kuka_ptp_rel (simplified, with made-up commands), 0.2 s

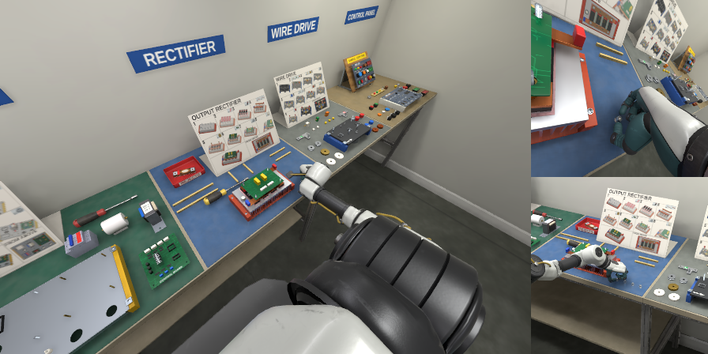R joints -9 44 84 12 -44 51, 396 -574 1, 7 -5 -100, 78 -62 9, 7, tips 17 31 107, 18 63 108, 7 44 74, -10 40 66, -22 39 60. Torso joints 447. Base. Head -40 48. Camera 51 -57 699, 51 -43 -74, -64 -77 0

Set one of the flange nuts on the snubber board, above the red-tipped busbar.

PTP_REL {A1 0.27, A2 -0.19, A3 -0.27, A4 -0.03, A5 0.04, A6 -0.25}
GRIP(7.3)
